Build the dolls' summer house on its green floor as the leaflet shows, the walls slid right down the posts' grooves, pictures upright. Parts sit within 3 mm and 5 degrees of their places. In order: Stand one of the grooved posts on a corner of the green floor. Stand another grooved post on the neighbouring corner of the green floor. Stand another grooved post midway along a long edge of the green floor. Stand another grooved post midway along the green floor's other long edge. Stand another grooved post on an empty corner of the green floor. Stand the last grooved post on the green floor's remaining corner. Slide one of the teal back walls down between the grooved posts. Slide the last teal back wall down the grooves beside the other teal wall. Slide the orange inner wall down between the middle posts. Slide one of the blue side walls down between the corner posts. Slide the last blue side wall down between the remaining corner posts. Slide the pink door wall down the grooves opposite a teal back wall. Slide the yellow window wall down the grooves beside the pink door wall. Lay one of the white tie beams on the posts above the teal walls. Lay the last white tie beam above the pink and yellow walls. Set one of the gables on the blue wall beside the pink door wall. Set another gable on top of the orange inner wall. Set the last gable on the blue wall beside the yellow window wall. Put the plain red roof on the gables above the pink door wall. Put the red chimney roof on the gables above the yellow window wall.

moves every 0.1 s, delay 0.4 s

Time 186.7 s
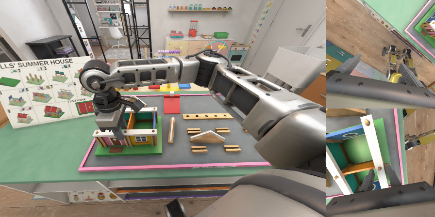C542 R463582308502600500503500400036e532531327 L405532240500600500591500542110e391498173 E475542

R520495509500483500500
R521499510500482500500
R521500510499482500500
R521500509499482500500
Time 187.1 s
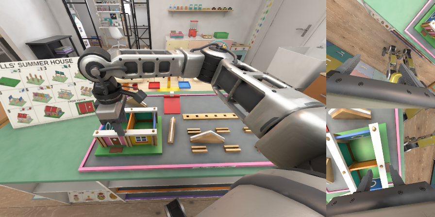C542 R467574310501600500514500401046e537527328 L405532240500600500591500542110e391498173 E475542

R521501509500482500500
R521501510500482500500
R522500510500482500500
R522500509500482500500
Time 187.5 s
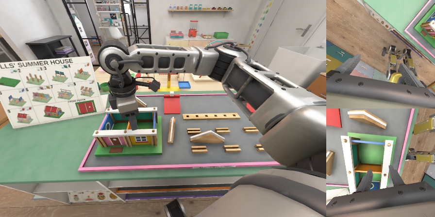C542 R476574314501600500540499408046e547528329 L405532240500600500591500542110e391498173 E475542

R521502509500482500500
R521505510500482500500
R521506510500482499500
R521507509500482499500
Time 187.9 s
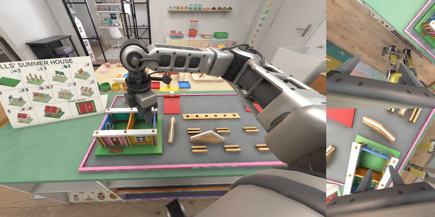C542 R486574318500600500564500423046e558529328 L405532240500600500591500542110e391498173 E475542

R521507509500482500500
R521508510500482500500
R521511510500482500500
R519513508500484500500
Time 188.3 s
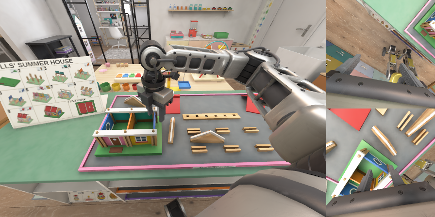C542 R495576322501600500583499444046e567531326 L405532240500600500591500542110e391498173 E475542

R517514507500486500500
R513513506500488500500
R509510505500492500500
R506507503500496500500
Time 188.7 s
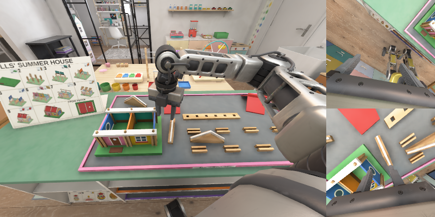C542 R505580327500600500595500469046e577533323 L405532240500600500591500542110e391498173 E475542

hold
hold
hold
R500510500e500500500
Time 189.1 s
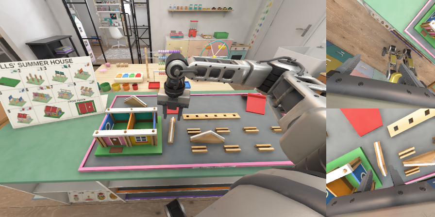C542 R510585329500600500599500484046e582535321 L405532240500600500591500542110e391498173 E475542

R500521500
R500528500
R500531500
R500525500
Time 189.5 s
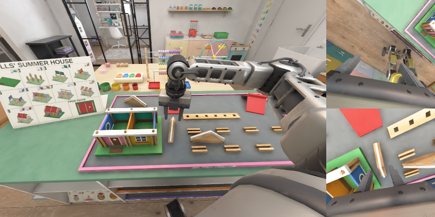C542 R510586329500600500599500484046e582535321 L405532240500600500591500542110e391498173 E475542

R500516500
R500508500
hold
hold
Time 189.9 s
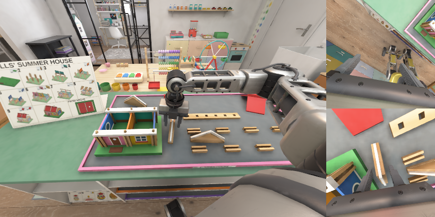C542 R510598329500600500599500484046e582539321 L405531240500600500591500542110e391498173 E475542

hold
R500500500500500500460
R500500500500500500460
R500500500500500500460
R500500500500500500479
hold
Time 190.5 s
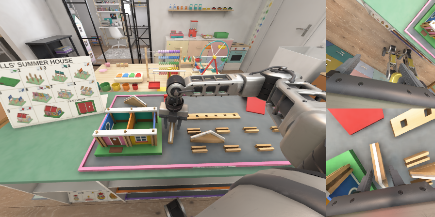C542 R510601329500600500599500484046e582540320 L405532240500600500591500542110e391498173 E475542

hold
R500497500
R500491500
R500482500
R499474500
R500473500
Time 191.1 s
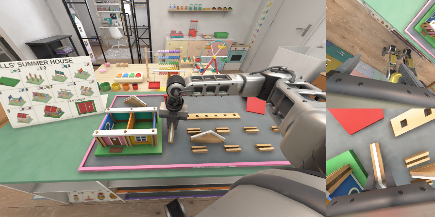C542 R510601329500600500599500484021e582540320 L405532240500600500591500542110e391498173 E475542

R500477500
R500484500
R500493500
hold
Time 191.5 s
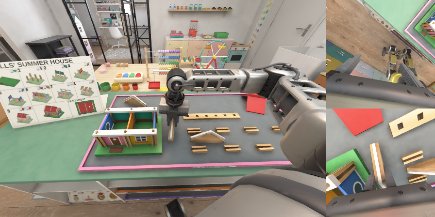C542 R510594329500600500599500484021e582538321 L405532240500600500591500542110e391498173 E475542

hold
R495491500
R490481499500499500500
R486471498
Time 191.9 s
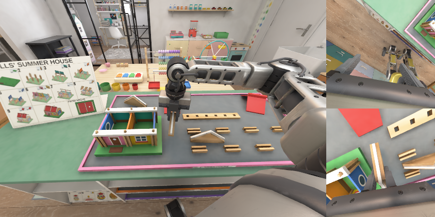C542 R510587329500600500599500484021e582535321 L405532240500600500591500542110e391498173 E475542

R481464498500498500500
R474463498e471482510
R467468497500498500500e465481510
R459481496500497500500
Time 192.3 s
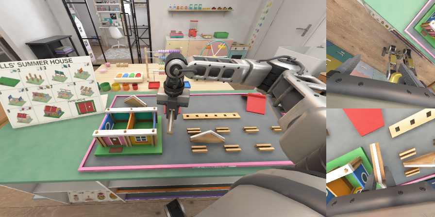C542 R508583329500600500599500485021e580534322 L405532240500600500591500542110e391498173 E475542

R453493495500496500500
R450499495500496500500
R450500495501496501500
R450500496501496501500
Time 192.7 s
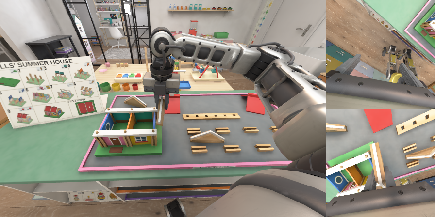C542 R497568328500600500599500488021e567527326 L405532240500600500591500542110e391498173 E475542

R450500496500496501500
R450500495500496500500
R452500496501496500500
R456501496501497501500
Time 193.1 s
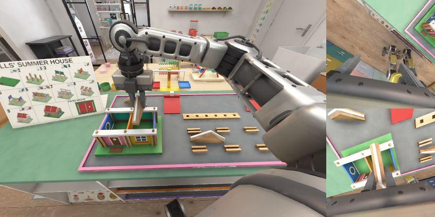C542 R473566325501600500600499494021e540524328 L405532240500600500591500542110e391498173 E475542

R463504497501497501500
R474508499
R485510500500499501500
R494507500
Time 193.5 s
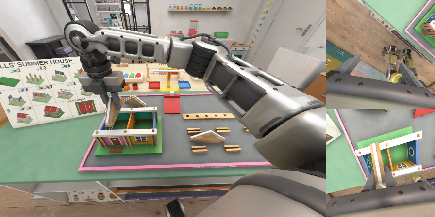C542 R453566324501600500600499500021e524523324 L405532240500600500591500542110e391498173 E475542

hold
hold
R500504500501500500500
R500509500
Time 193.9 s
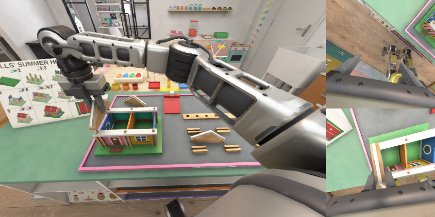C542 R441569323501600500600499503021e512524318 L405532240500600500591500542110e391498173 E475542

R500510500
R500509500
R500508500
R500507500
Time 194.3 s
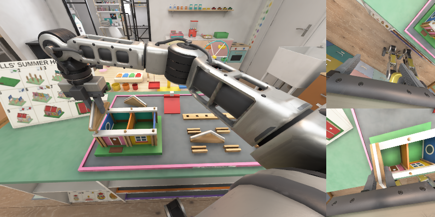C542 R441571322500600501600500503021e512525319 L405532240500600500591500542110e391498173 E475542

hold
hold
R500501501501500500515
hold
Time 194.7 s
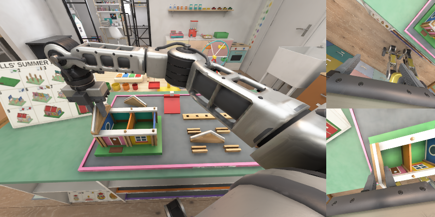C542 R441574322500600501600500503021e512527319 L405532240500600500591500542110e391498173 E475542

hold
hold
R500498500
R500490500
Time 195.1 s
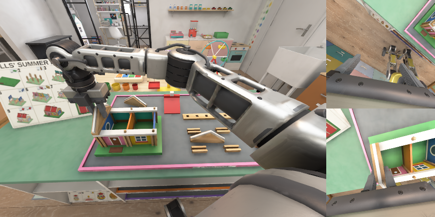C542 R441575323500600501600500503035e512527319 L405532240500600500591500542110e391498173 E475542

R500479500
R502467499500501500500
R506461499500503500510
R518469499500508500500
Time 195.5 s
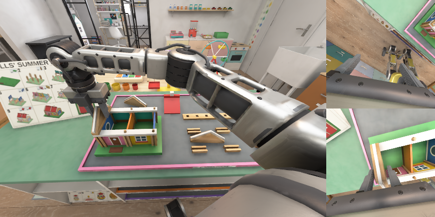C542 R441575323500600501600500503036e512526319 L405532240500600500591500542110e391498173 E475542

R531483498500513500500
R538496498499516500500e538491515
R540505498499517500500e541493514
R540511497499518500500e540500512
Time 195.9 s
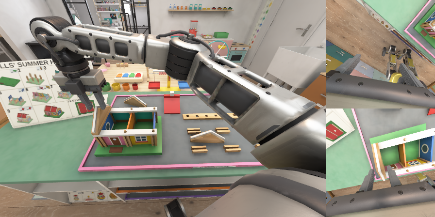C542 R443560322500600502600500499047e515519319 L405532240500600500591500542110e391498173 E475542

R540513497499518500500
R540512497499517499500
R539511497500517499500
R539512497500518500500
